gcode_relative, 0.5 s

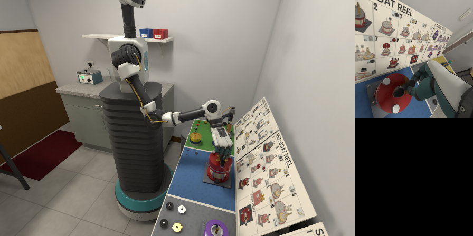R 509 -412 172, 0 1 -100, 44 -90 -1, 9, tips 15 30 124, 16 64 125, 7 44 66, -10 40 58, -21 40 52. Base. Camera 334 -1015 712, -6 86 -51, 100 8 2

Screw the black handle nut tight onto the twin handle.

G91 G1 X-1.1 Y0.1 Z0.6 A-0.1 B-0.2 C-8.6 S0.0
M100 (middle) 0.1 0.5 -2.6
M100 (ring) 0.3 0.8 -1.0
M100 (little) -0.6 1.0 -1.0
